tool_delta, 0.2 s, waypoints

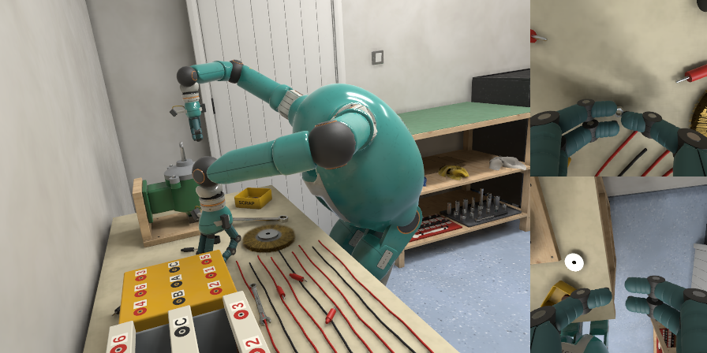R -281 267 1413, 1 100 1, -23 0 97, 13, tips 0 -16 130, 12 14 131, -12 14 131. L -161 469 852, 0 100 0, 68 0 73, 2, tips 0 11 129, 12 -10 131, -12 -6 130. Base. Camera 1282, -3 29 96, 99 12 0

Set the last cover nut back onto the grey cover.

R500499500500500500499t500502499i500500500m500499500 L516511453500500458498t500498499i500503499m500500499 B500500500
